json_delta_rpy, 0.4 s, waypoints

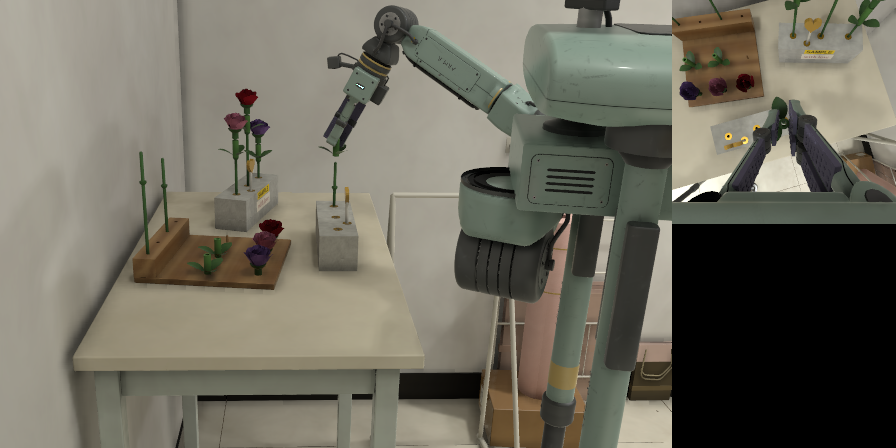R 538 -491 219, 46 -3 -89, -6 -100 0, 12. Base. Camera 306 953 531, 15 -93 -32, -99 -16 2

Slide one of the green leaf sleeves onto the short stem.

{"arm": {"position": {"x": 0.4, "y": 0.2, "z": -19.1}, "rotation": {"roll": 0.1, "pitch": 0.1, "yaw": 0.0}, "grip": 0.07}, "base": {"forward": -0.1, "left": -0.2, "turn_left": 0.0}}
